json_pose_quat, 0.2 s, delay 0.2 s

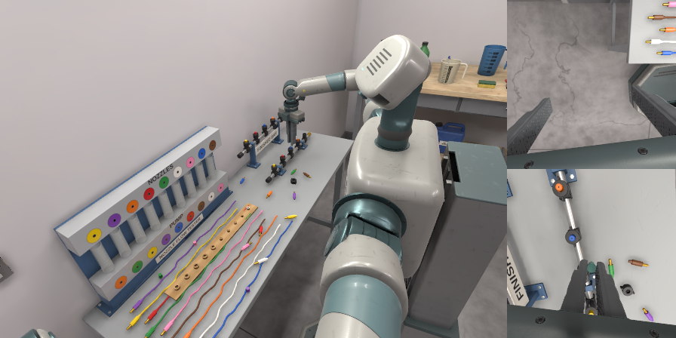R 475 -600 142, 0 1 -100, -88 47 0, 14. L 397 601 261, 0 0 -100, 0 -100 0, 128. Base. Camera 76 613 876, 38 -73 -57, -91 -40 -9
{"right": {"position": [0.475, -0.600, 0.142], "rotation": [0.002, -0.515, 0.857, 0.004], "gripper": 0.014}, "left": {"position": [0.397, 0.601, 0.261], "rotation": [0.001, 1.000, 0.001, 0.000], "gripper": 0.128}, "base": [0.000, 0.000, 0.000]}

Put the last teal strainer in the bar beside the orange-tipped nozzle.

{"right": {"position": [0.458, -0.722, 0.150], "rotation": [0.001, -0.651, 0.759, 0.002], "gripper": 0.010}}
